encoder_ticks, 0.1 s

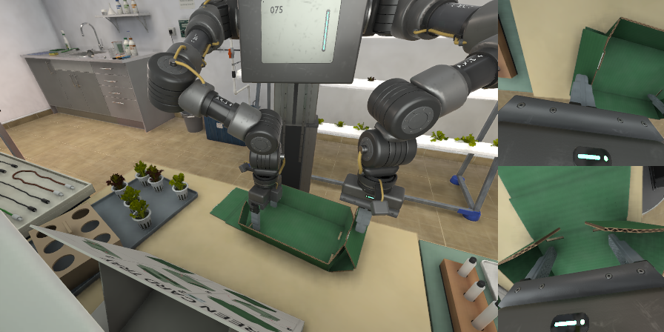R joints 76 4 -115 94 -65 -16 109, 417 -53 15, 0 0 -100, -94 34 0, 98. L joints 87 24 -111 97 -69 -6 -37, 503 185 102, 0 1 -100, -35 -94 -1, 0. Torso joints 822. Base. Camera 926 27 533, -81 -20 -55, -21 98 -4
2909,2098,738,3117,1309,1868,3291,98,3033,2317,786,3151,1268,1980,1622,0,822,0,0,2048

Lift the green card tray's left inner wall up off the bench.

2900,2096,732,3103,1319,1865,3278,98,3032,2280,800,3162,1253,1979,1669,0,821,0,0,2048
